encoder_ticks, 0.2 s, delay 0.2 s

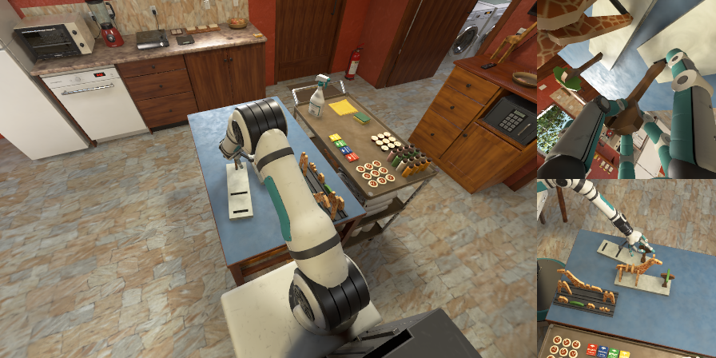R joints -3 53 88 -110 14 34, 820 -15 166, 68 -19 -71, 27 96 0, 8, tips 0 -11 146, 89 -29 145, 7 10 145, -7 10 145, -89 -29 145. Torso joints 839. Base. Camera 13 156 929, 57 -26 -78, -41 -91 0
2012,2651,3054,795,2208,2438,8,0,-11,146,89,-29,145,7,10,145,-7,10,145,-89,-29,145,839,0,0,2048

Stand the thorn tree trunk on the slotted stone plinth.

2009,2663,3050,783,2222,2452,19,0,20,120,89,-29,145,0,-17,126,-1,-16,128,-90,-29,145,839,0,0,2048
